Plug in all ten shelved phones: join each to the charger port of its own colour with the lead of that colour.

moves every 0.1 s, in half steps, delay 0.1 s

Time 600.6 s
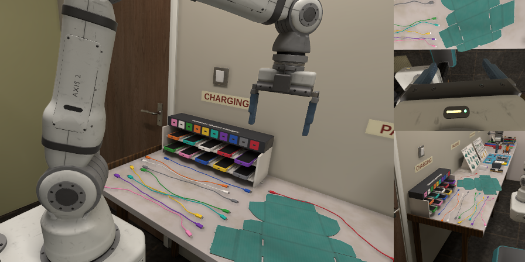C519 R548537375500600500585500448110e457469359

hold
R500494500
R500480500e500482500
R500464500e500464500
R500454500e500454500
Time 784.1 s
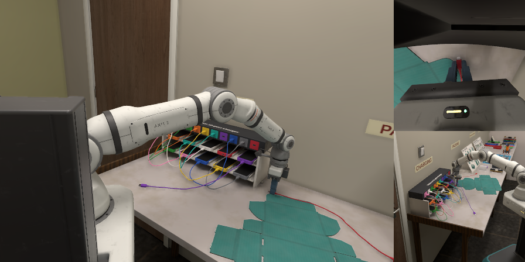C519 R589633461500600500551500586010e517535419

R503466500500502500500
R504428496500506500500
R507400487500512500500
R513384479500516500500
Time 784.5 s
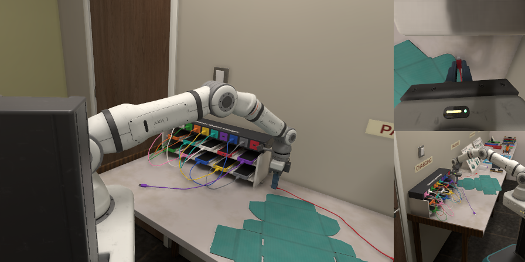C519 R590620460500600500554500584010e515527418

R517380469501518501500
R522380460501522501500
R525382452500524500500
R528388446499526501500
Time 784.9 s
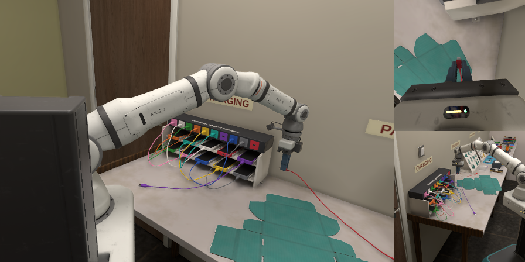C519 R595595452500600501566499575010e514515411

R529388442499528501500
R529392436500530500500
R525392435500530500500
R517392435500530500500
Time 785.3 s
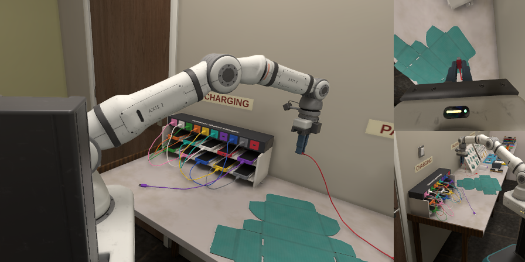C519 R600572439500600501580500559010e514510404

R505394441500530500500
R483408455501528501500
R459422473501526501500
R426444503500528500500
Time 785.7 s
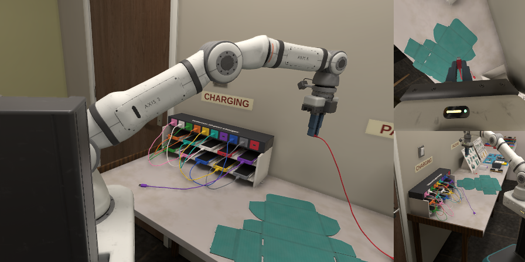C519 R597553429500600502591500542010e510499398

R400462527500532500500
R383480544499534501500
R381492549499534501500
R381500551500534500500
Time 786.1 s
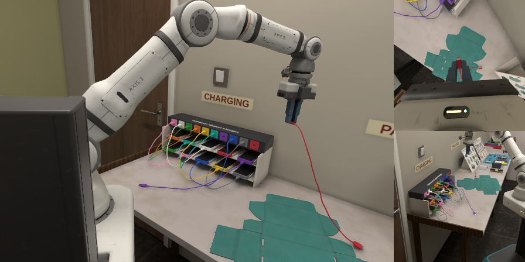C519 R575548437500600501598500519010e491480397

R381502554501534501500
R381504554501534501500
R384512554501534501500
R387526554501534501500
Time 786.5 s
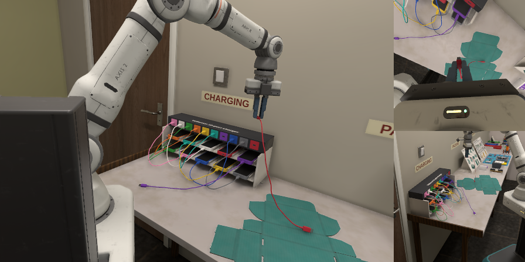C519 R550549448501600502600499494010e474469398

R391538553501534501500
R403556553500532500500
R413572554500530500500
R428588558501528501500
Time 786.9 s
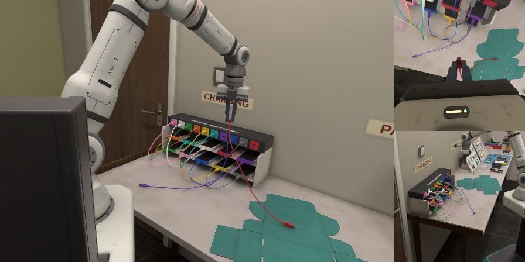C519 R529561459502600502596499471010e465467401

R445596561501528501500
R472600568503526500500
R495600574501524499500
R519598578501522499500
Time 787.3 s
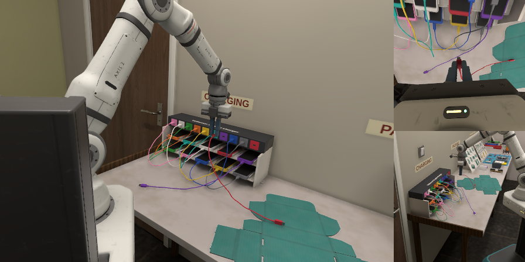C519 R522581473502600502588499453010e470473413

R534596576501520501500
R543592565503516500500
R543586548501512499500
R533568530501508499500
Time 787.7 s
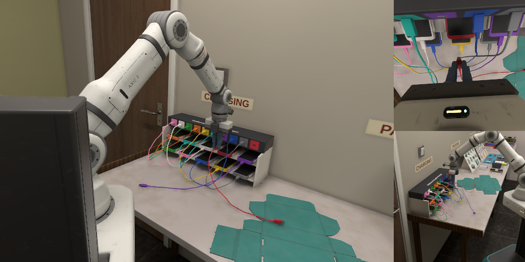C519 R530601487502600502582500443010e480489427

R521548515
R510524507
hold
hold
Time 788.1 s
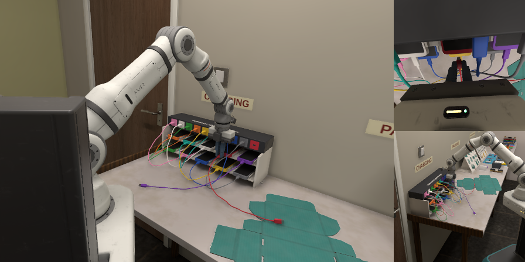C519 R533607489502600503581500441010e483494430

R501498499
hold
hold
R500500500
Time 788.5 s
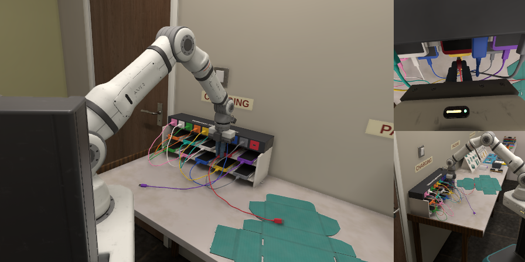C519 R533607489502600503581500441010e483494430

hold
hold
hold
hold
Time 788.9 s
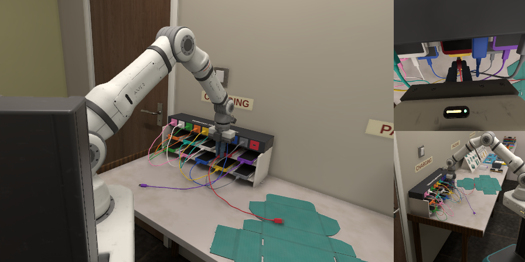C519 R533607489502600503581500441010e483494430

hold
hold
hold
hold
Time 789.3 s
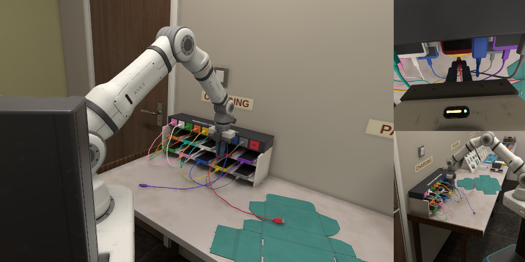C519 R533607489502600503581500441010e483494430

hold
hold
hold
hold
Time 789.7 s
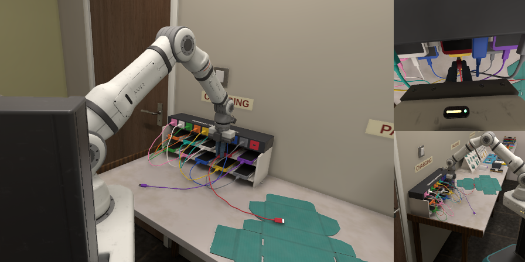C519 R533607489502600503581500441010e483494430

hold
hold
hold
hold
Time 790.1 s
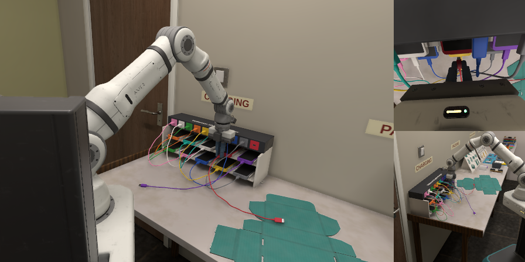C519 R533607489502600503581500441010e483494430

hold
hold
hold
hold
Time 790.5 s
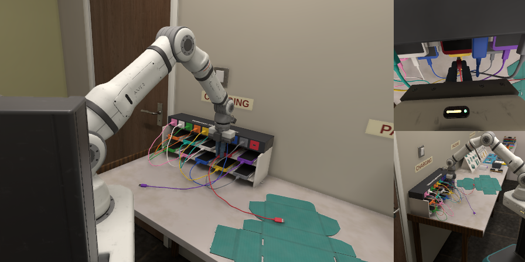C519 R533607489502600503581500441010e483494430

hold
hold
hold
hold
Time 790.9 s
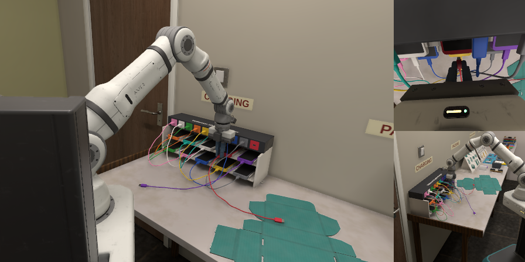C519 R533607489502600503581500441010e483494430

hold
hold
hold
hold
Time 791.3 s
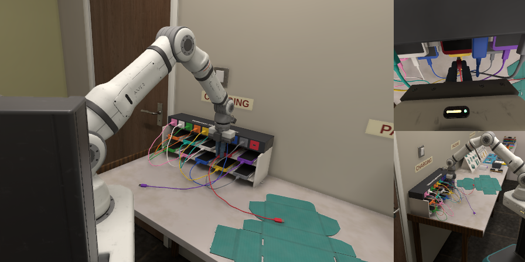C519 R533607489502600503581500441010e483494430

hold
hold
hold
hold
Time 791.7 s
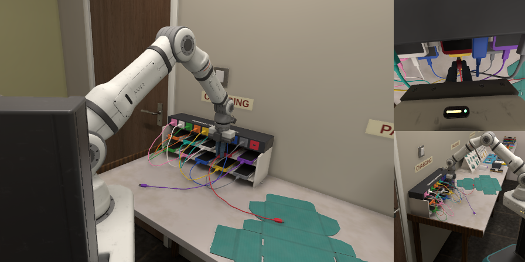C519 R533607489502600503581500441010e483494430

R506498503
R509498506
R509500508
R507500507
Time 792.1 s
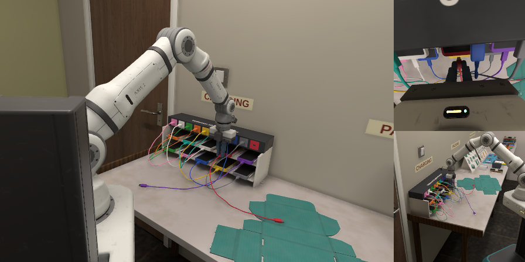C519 R534607490502600503581500441010e484495431

R507500510
R509500511
R509500511
R510498513
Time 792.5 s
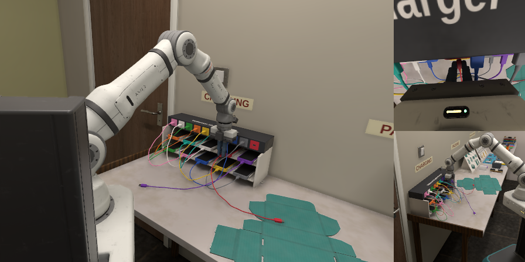C519 R535607491502600502581500441010e485497432

R510498513
hold
hold
R504500504
R500500500503500497510
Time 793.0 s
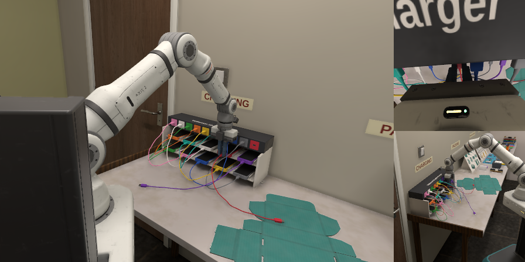C519 R536607492501600502581500441010e485498432

hold
hold
hold
hold
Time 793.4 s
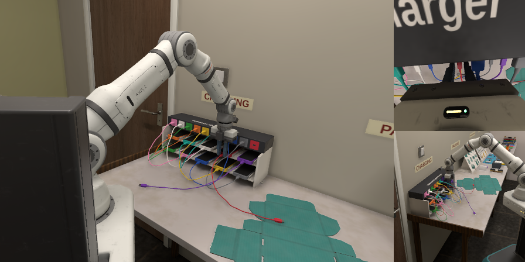C519 R536607492502600503581500441020e484497432

hold
hold
R500480497
R504456493
R511428480500506500500
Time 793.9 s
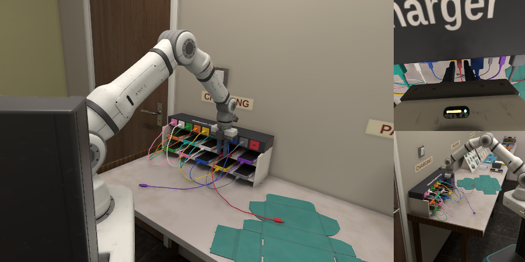C519 R536603492502600503581500441020e483495431

R522408466500514500504
R538402442500522500500
R549410422500526500500
R556428406499528501500
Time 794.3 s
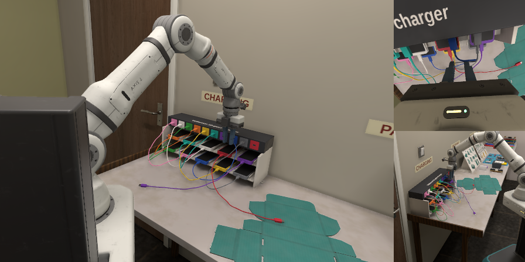C519 R543585481503600503572500431024e482485420

R560440399499530501500
R563452394499534501500
R565458392499536501500
R566468391499536501500
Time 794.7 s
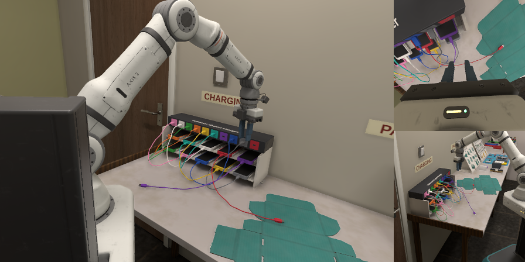C519 R555574459502600502554500416024e485480408

R569478391499536501500
R567496389499538501500
R566516391499538501500
R562544398499536501500
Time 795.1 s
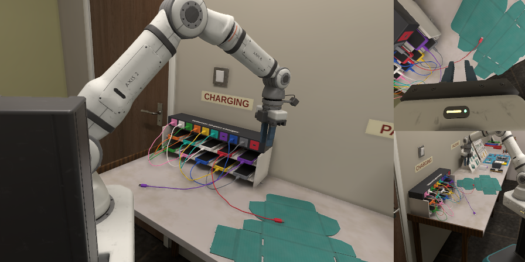C519 R569573436501600501530501404024e491480398

R556570409499536499500
R545594426499534499500
R532608442500532500500
R524620459499530501500
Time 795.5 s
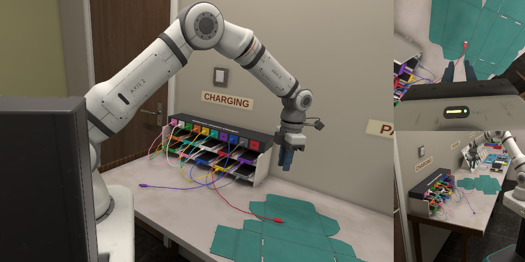C519 R579590420501600501505500400024e502488394

R517626472499528501500
R508622483500522500500
R504612490500518500500
R503588494499512499500
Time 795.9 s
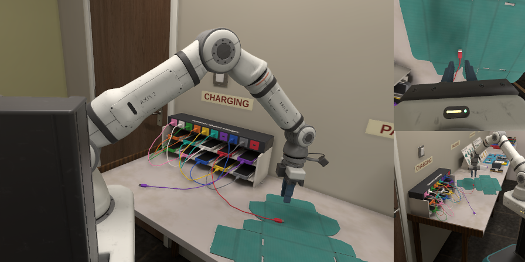C519 R582616415500600500488500401024e512500394

R501562499
R500530500
R499510499501500499500
hold
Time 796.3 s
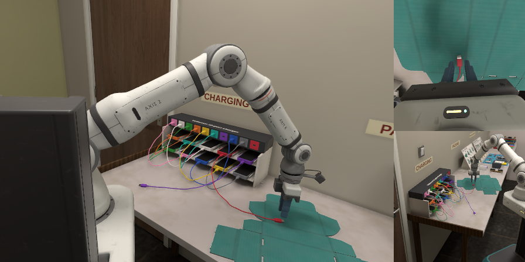C519 R582624415500600500485500401024e515505395

R500498500
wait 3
R499498501
hold
hold
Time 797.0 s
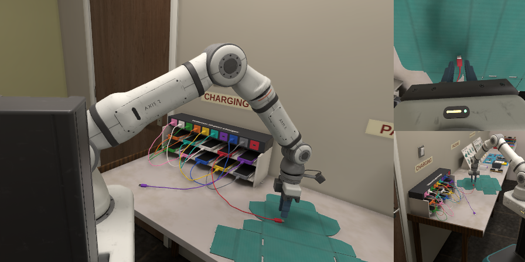C519 R582624415501600500485500401024e515505395

hold
R492506500500500500497
R484514501500502500500
R484526501
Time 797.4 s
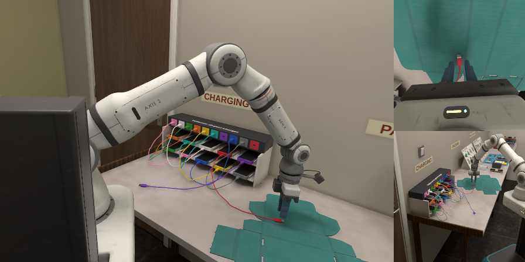C519 R580625415501600500485500401021e514505395

R492536500500502500500
R497536500
R500526500
R500516500
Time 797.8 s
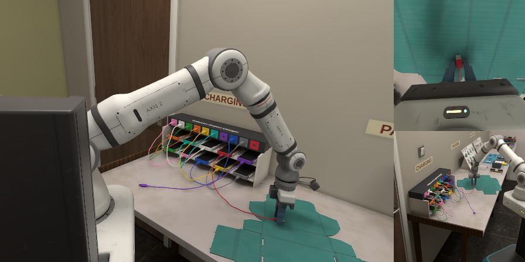C519 R579632415500600500484500401021e516508396

R500510500
hold
R500504500500502500479
hold
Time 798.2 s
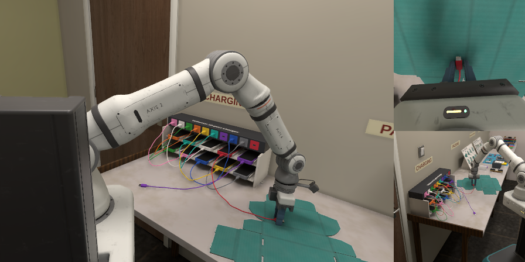C519 R579633415501600500484500401021e517509396

hold
hold
hold
hold
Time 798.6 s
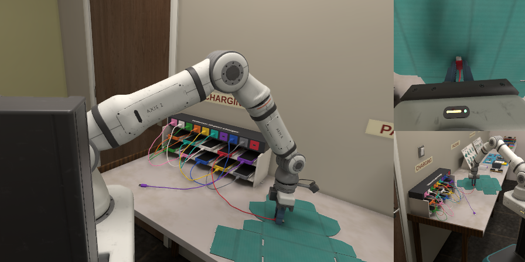C519 R580633415501600500483500401014e517509396

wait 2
R496484501
R493462504499498501500
R486430514500488500500
R479408524500478500500
R473390535500466500500
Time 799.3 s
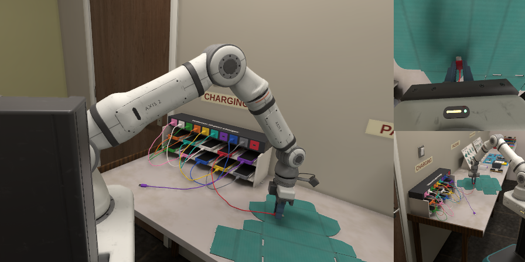C519 R577623417501600500489500401014e511500396

R466386543499458501500
R461390554499450501500
R456396564500446500500
R451408578501444501500
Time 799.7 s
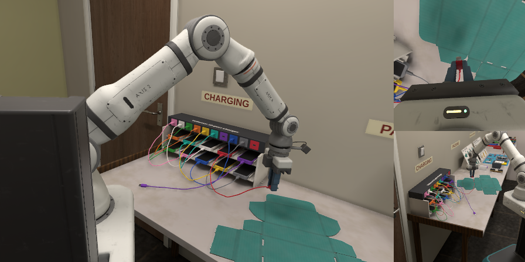C519 R570600427501600500520500402014e498486399

R448422586501442501500
R449440599500444500500
R455458610500446500500
R471486620500450500500
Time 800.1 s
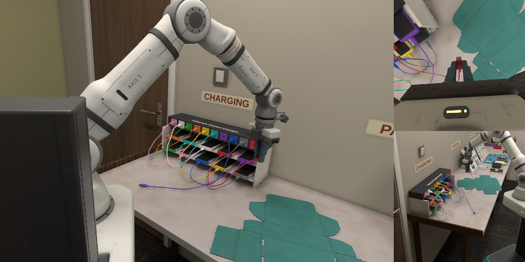C519 R559585446501600500558499418014e489481406

R492510622501454501500
R516528612501466501500
R531532593500476500500
R534526565501488499500
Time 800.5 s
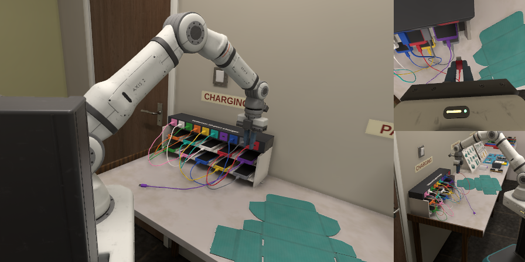C519 R559587470500600500579500439014e493493419

R528516542
R516506521
R504500507500500500500
hold
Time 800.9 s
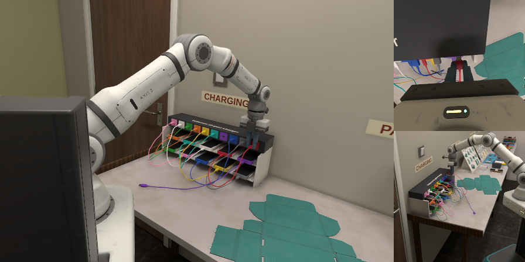C519 R564590478501600501581500442014e496499423

hold
R501500499
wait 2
R501500499
hold
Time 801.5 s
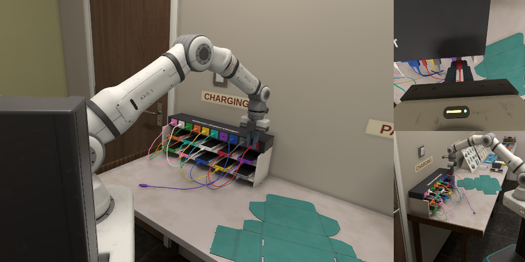C519 R564590478501600500581500442014e496499423

hold
hold
R504500501
R509500506
R509500508
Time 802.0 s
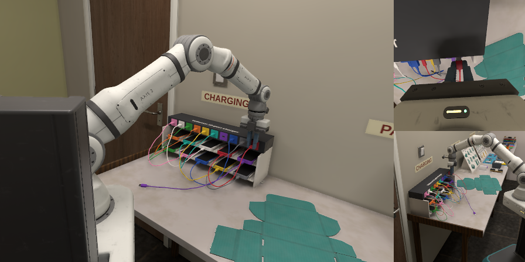C519 R565590478501600500581500442014e497500423

R506500508
R507500510
R510500513
R513502516
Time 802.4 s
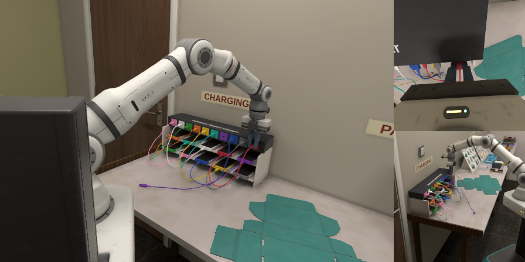C519 R566590480500600500581500442014e498503424

R514502517
R511502514
hold
hold
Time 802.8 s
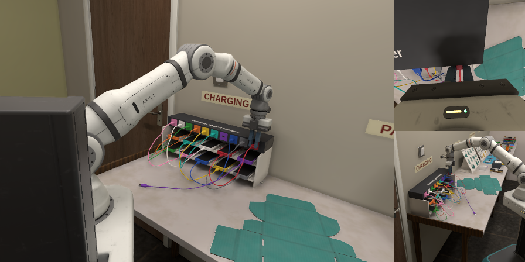C519 R567590481500600500581500442014e499505425

R504502504
R501500499503500497510
hold
hold
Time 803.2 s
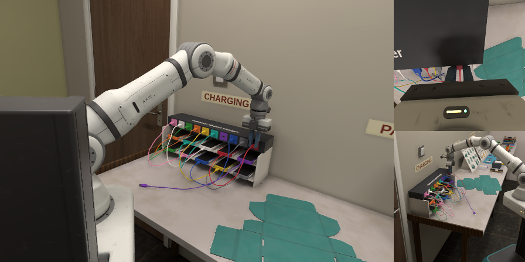C519 R567590481501600501581500442014e498504425

hold
hold
hold
R499500499
hold
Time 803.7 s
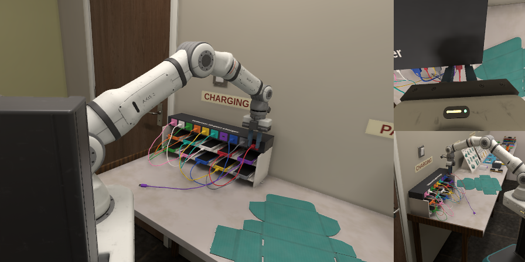C519 R567590481501600501581500442024e498503424

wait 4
R499498501
hold
hold
R500500500
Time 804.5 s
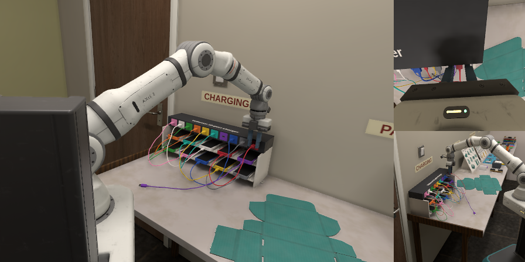C519 R567590481501600501581500442024e498503424

hold
R499498499
R493486499
R480472497500498500500
R448468490500488500500
R417474485500474500500
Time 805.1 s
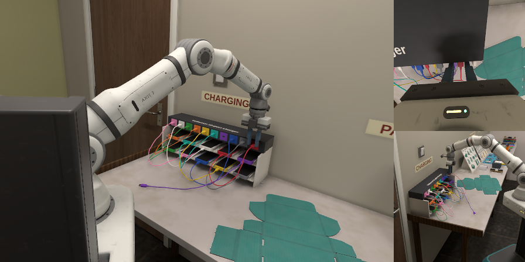C519 R564586480501600501582500443024e494497423

R391486479500462500500
R381496478499452501500
R377506476499444501500
R375510478499438501500
